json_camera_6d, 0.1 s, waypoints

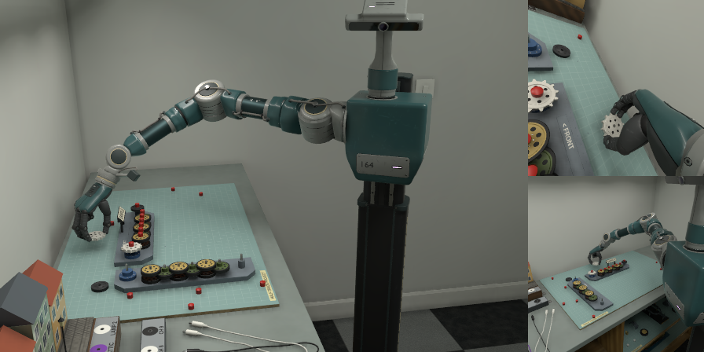R -473 161 1557, 1 95 32, -68 24 -69, 42, tips 15 16 124, 24 72 126, 6 73 125, -10 41 59, -21 40 54. Base. Camera 702, -1 -95 -32
{"arm": {"position": [-0.473, 0.161, 1.557], "rotation": [0.734, 0.213, -0.645, -0.680, 0.241, -0.693], "gripper": 0.042, "thumb": [0.015, 0.016, 0.124], "index": [0.024, 0.072, 0.126], "middle": [0.006, 0.073, 0.125], "ring": [-0.010, 0.041, 0.059], "little": [-0.021, 0.040, 0.054]}, "base": [0.000, 0.000, 0.000]}

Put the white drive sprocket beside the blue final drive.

{"arm": {"position": [-0.423, 0.157, 1.471], "rotation": [0.735, 0.213, -0.644, -0.678, 0.240, -0.695], "gripper": 0.027, "thumb": [0.015, 0.022, 0.123], "index": [0.023, 0.069, 0.124], "middle": [0.007, 0.070, 0.125], "ring": [-0.010, 0.041, 0.059], "little": [-0.021, 0.040, 0.054]}, "base": [0.000, 0.000, 0.000]}
